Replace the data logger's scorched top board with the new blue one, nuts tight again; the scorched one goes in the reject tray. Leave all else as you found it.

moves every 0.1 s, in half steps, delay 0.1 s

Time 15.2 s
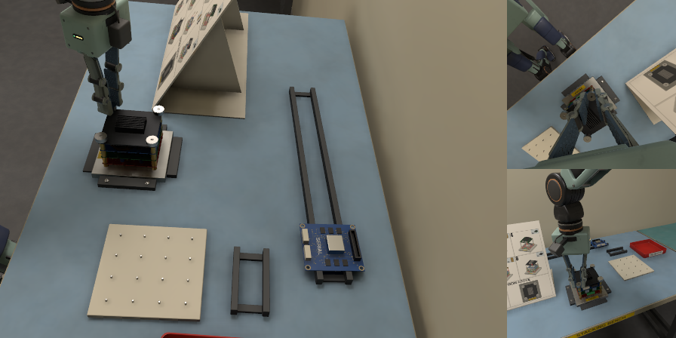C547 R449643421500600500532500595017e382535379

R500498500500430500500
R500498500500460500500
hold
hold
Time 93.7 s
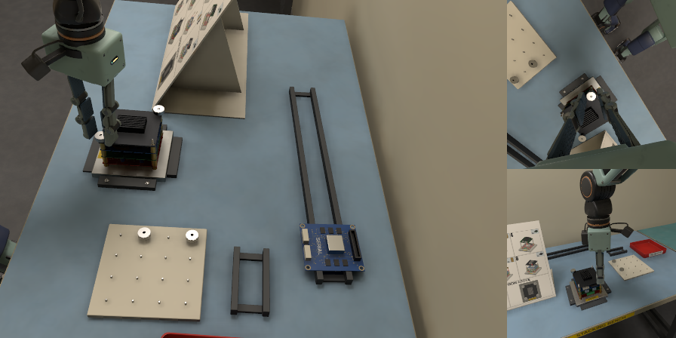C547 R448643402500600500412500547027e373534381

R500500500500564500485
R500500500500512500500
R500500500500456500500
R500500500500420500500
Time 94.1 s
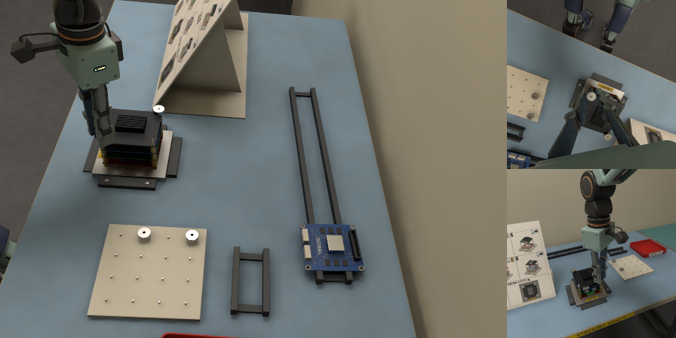C547 R448643402500600500439500579018e373534381

R500500500500402500500
R500500500500396500494
R500500500500394500500
R500500500500396500500
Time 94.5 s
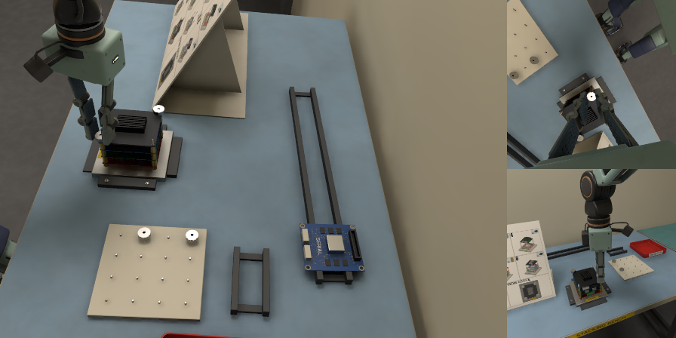C547 R448643401500600500405500532017e373534381

R500500500500396500500
R500500500500394500500
R500500500500394500500
R500500500500394500500
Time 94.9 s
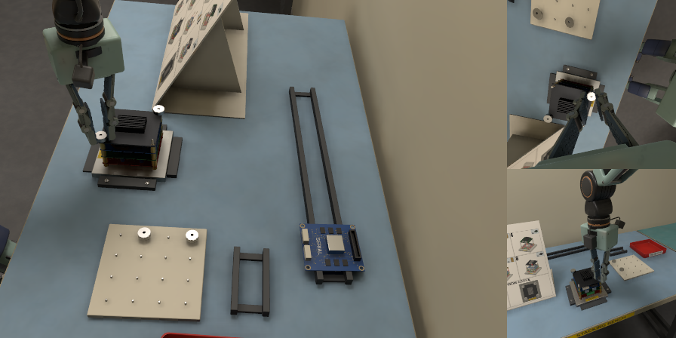C547 R448643402500600500416500446017e372533381

R500500500500394500500
R500500500500396500500
R500500500499396502500
R500500500499394502500
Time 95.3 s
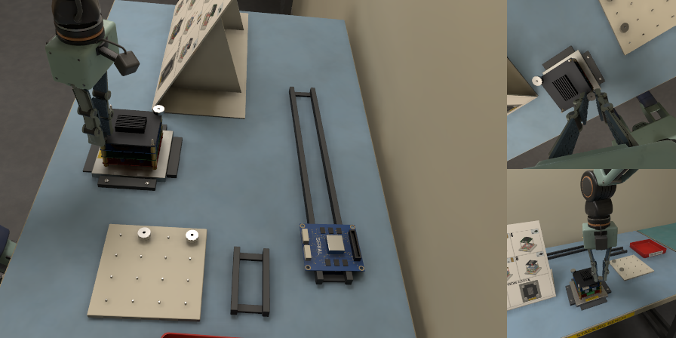C547 R448643402501600500481500402017e372533381

R500500500500394500500
R500500500500394500500
R500500500500394500500
R500500500500396500500
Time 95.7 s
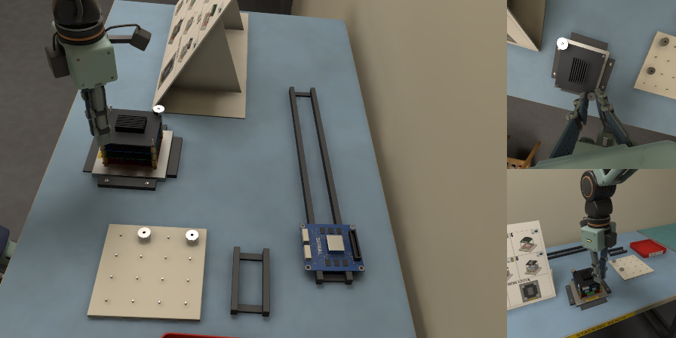C547 R448643402500600500558500418017e372533381

R500500500500396500500
R500500500500394500500
R500500500500394500500
R500500500500396500500
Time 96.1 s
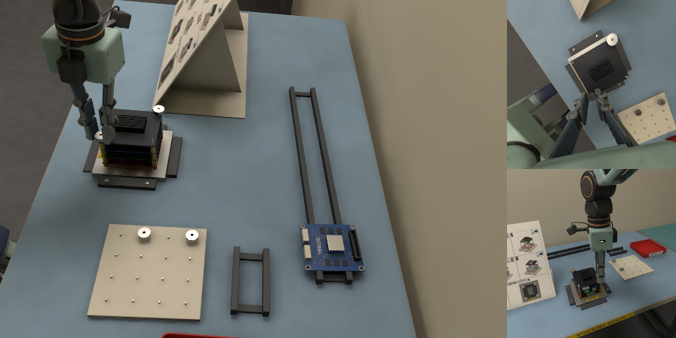C547 R448643402500600500599500485017e372533381

R500500500500394500500
R500500500500394500500
R500500500500394500500
R500500500500394500500
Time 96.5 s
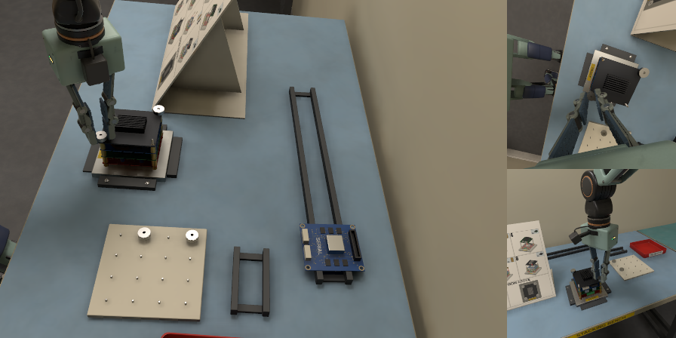C547 R448643402500600500580500560017e372533381

R500500500500398500500
R500500500500410500500
R500500500500430500500
R500500500500460500500
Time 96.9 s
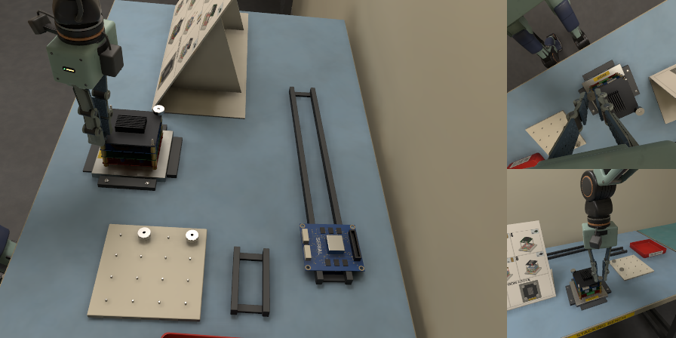C547 R448643402500600500518500598017e373534380

R500500500500486500500
hold
hold
R500500500500530500510
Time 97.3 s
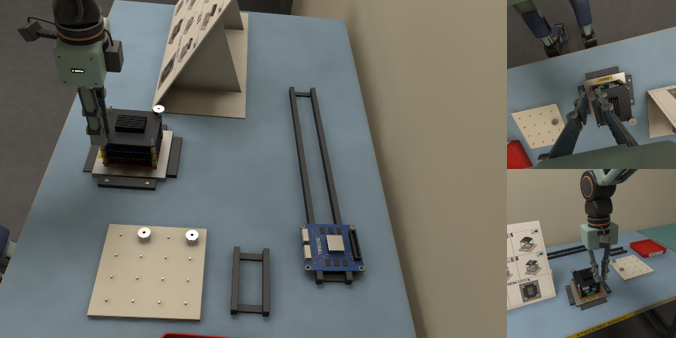C547 R448643402500600500499500600017e373534380

R500500500500562500500
R500500500500582500500
R500500500500596500500
R500500500500604500500
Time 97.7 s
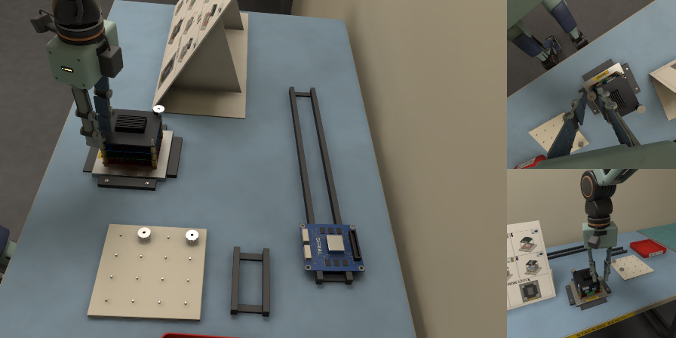C547 R448643402500600500538500592027e372533380

R500500500500606500500
R500500500500604500500
R500500500500604500500
R500500500500606500500
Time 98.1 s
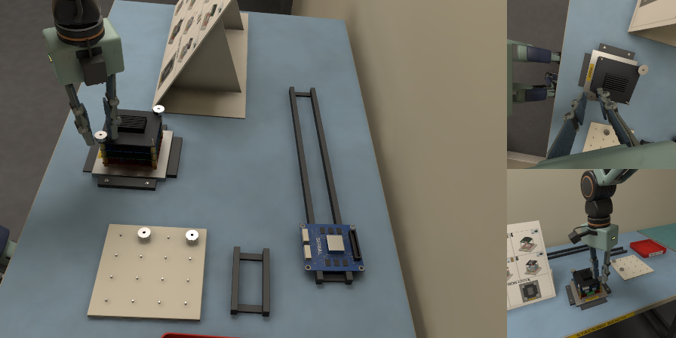C547 R448643402500600500593500538027e372533381

R500500500500604500500
R500500500500606500500
R500500500500606500500
R500500500500604500500
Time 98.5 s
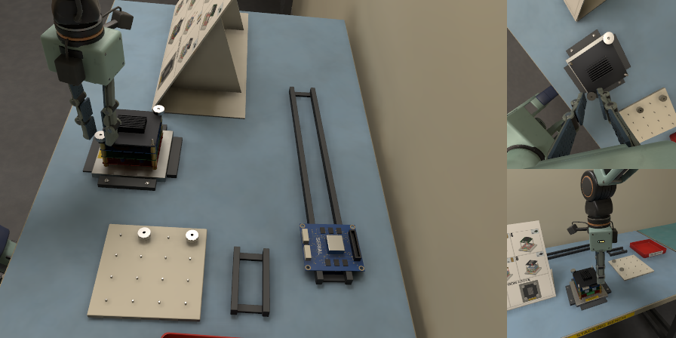C547 R448643402500600500591500459027e372533381

R500500500500606500500
R500500500500606500500
R500500500500604500500
R500500500500606500500
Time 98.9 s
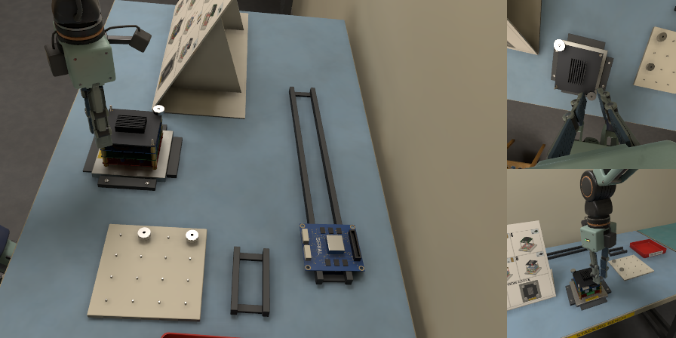C547 R448643402500600500535500406027e372533381

R500500500500604500500
R500500500500606500500
R500500500500606500500
R500500500501604498500
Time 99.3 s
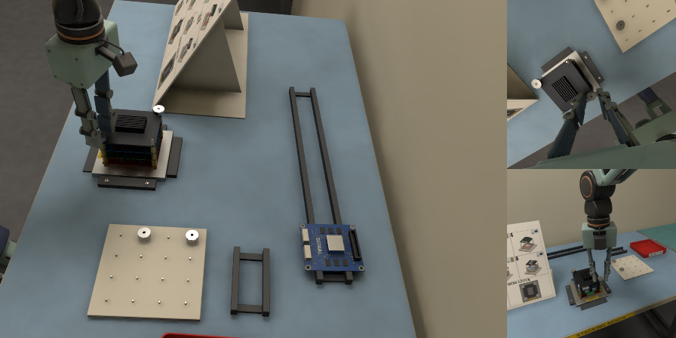C547 R448643402500600500456500410027e372534381

R500500500501604498500
R500500500500604500500
R500500500500604500500
R500500500500604500500
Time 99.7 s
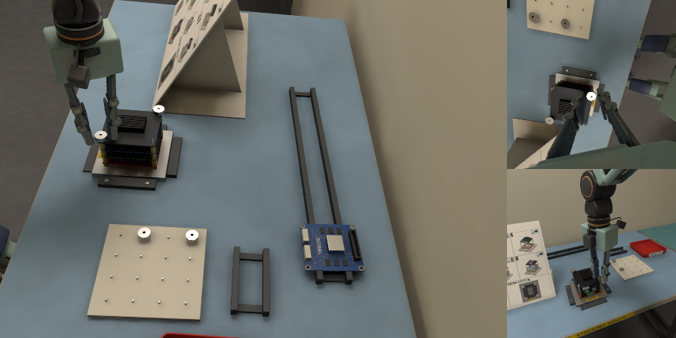C547 R448643402500600500405500469027e372533381

R500500500500604500500
R502500501500604500500
R500500500500602500500
R500500500500590500500
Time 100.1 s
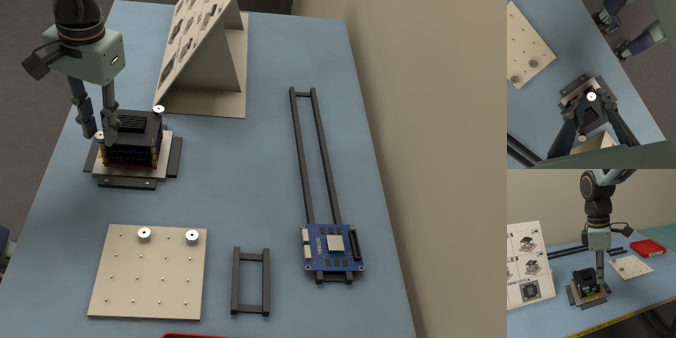C547 R448643402500600500411500547027e373534381

R500500500500566500485
R500500500500510500500
R500500500500456500500
R500500500500420500500
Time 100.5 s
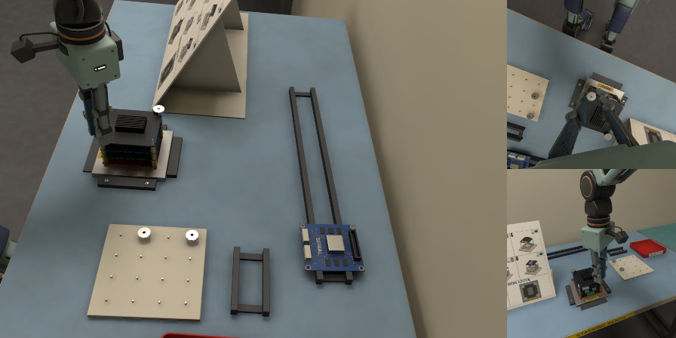C547 R448643402500600500439500579018e373534381

R500500500500402500500
R500500500500398500494
R500500500500394500500
R500500500500396500500
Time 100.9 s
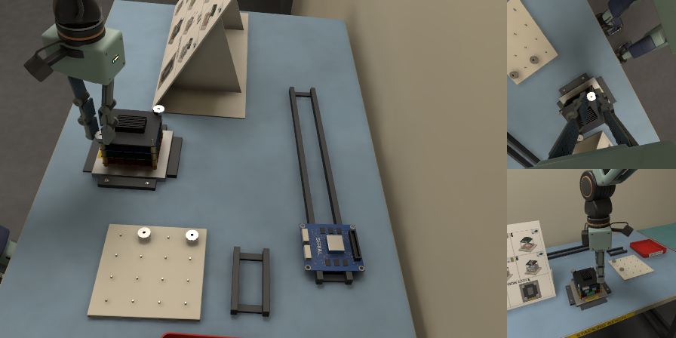C547 R448643402500600500403500522017e373534381

R500500500500394500500
R500500500500396500500
R500500500500396500500
R500500500500394500500
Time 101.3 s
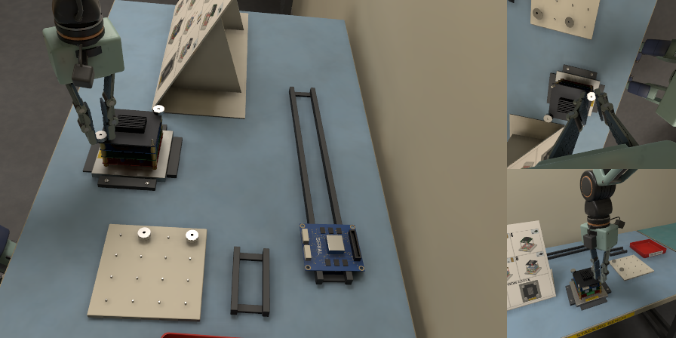C547 R448643402500600500416500446017e372533381

R500500500500396500500
R500500500500394500500
R500500500500396500500
R500500500499394502500
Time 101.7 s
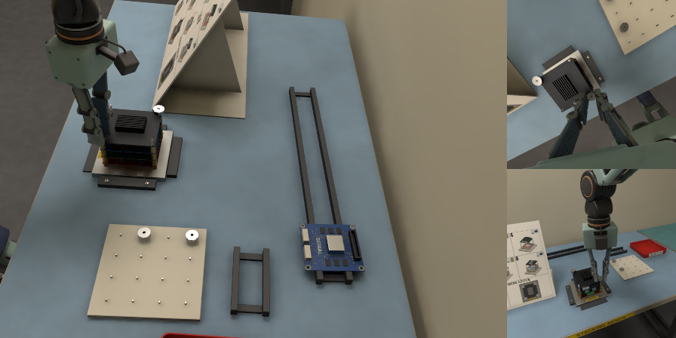C547 R448643402500600500480500402017e372533381

R500500500499394502500
R500500500500394500500
R500500500500396500500
R500500500500394500500
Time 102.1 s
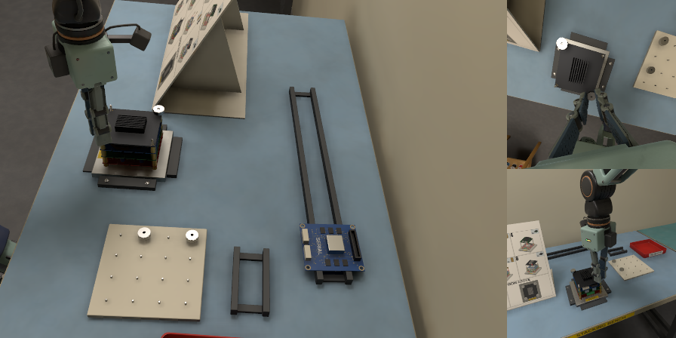C547 R448643402500600500557500418017e372533381

R500500500500396500500
R500500500500394500500
R500500500500396500500
R500500500500396500500
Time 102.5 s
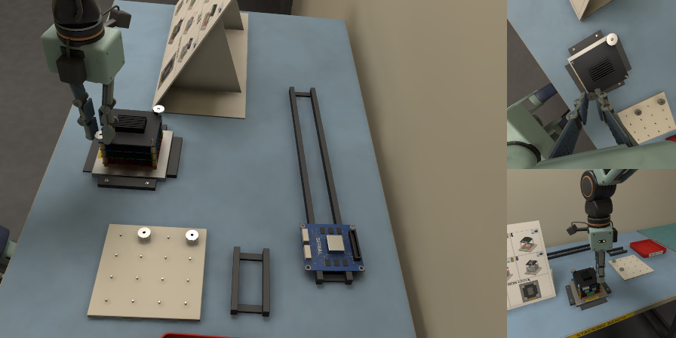C547 R448643402500600500599500484017e372533381

R500500500500394500500
R500500500500394500500
R500500500500396500500
R500500500500396500500
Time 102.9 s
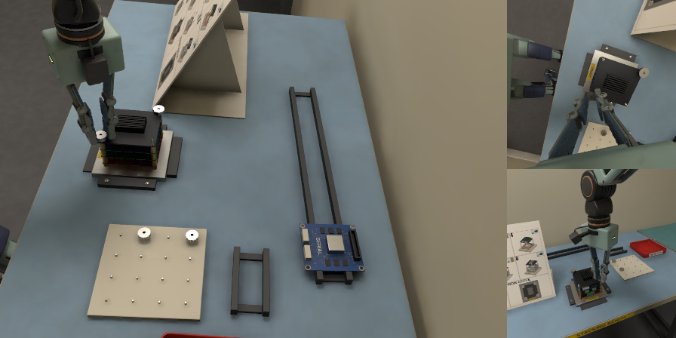C547 R448643402500600500580500560017e372533380

R500500500500396500500
R500500500500408500500
R500500500500428500500
R500500500500460500500
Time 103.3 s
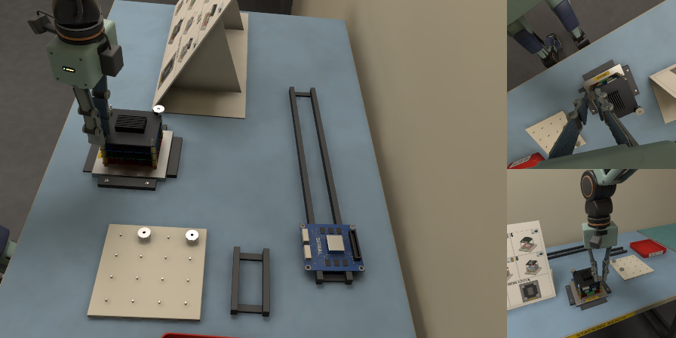C547 R448643402500600500518500598017e372533380

hold
hold
R500500500500528500510
R500500500500558500500
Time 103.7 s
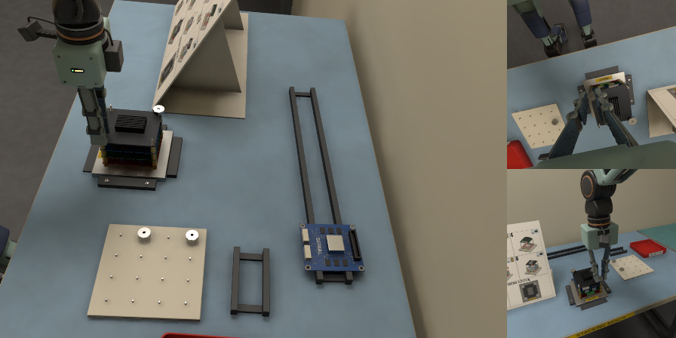C547 R448643402500600500500500600017e372533380

R500500500500580500500
R500500500500594500500
R500500500500600500500
R500500500500598500500
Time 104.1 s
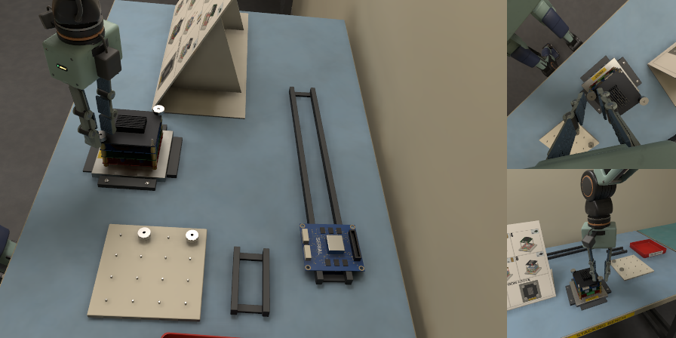C547 R448643402500600500554500584027e372533380

R500500500500598500500
R500500500500600500500
R500500500500600500500
R500500500500602500500
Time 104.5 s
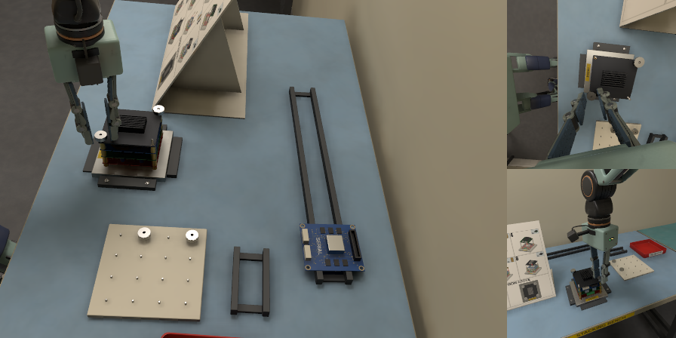C547 R448643402500600500597500524027e372533380

R500500500500600500500
R500500500500600500500
R500500500500600500500
R500500500500600500500
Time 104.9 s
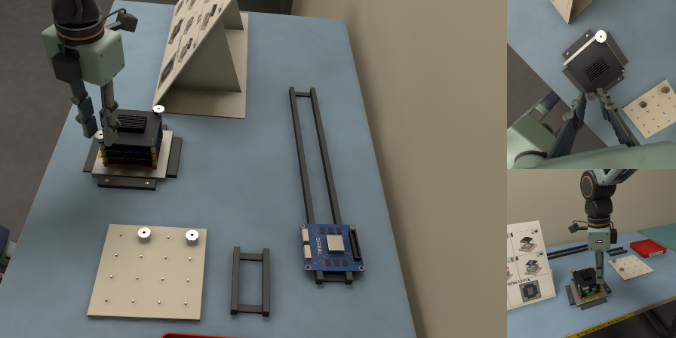C547 R448643402500600500586500449027e372533381

R500500500500602500500
R500500500500600500500
R500500500500598500500
R500500500500600500500
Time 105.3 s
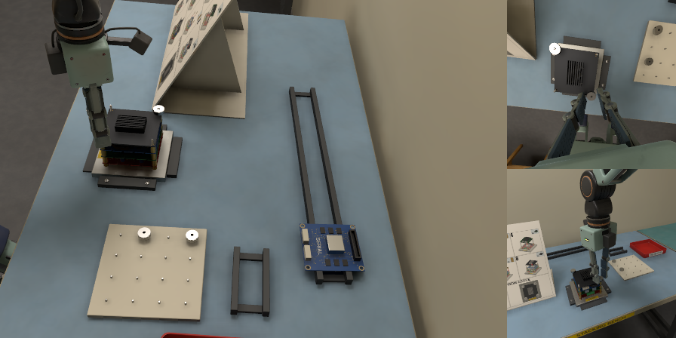C547 R448643402500600500527500404027e372533381

R500500500500600500500
R500500500501602498500
R500500500501600498500
R500500500500598500500
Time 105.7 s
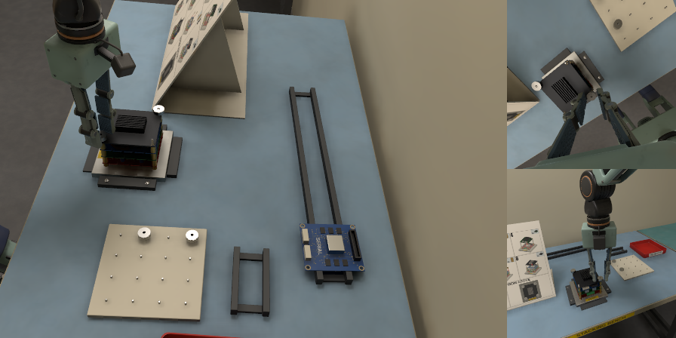C547 R448643402500600500453500412027e372533381

R502500501500584500500
R500500500500562500482
R500500500500510500500
R500500500500458500500
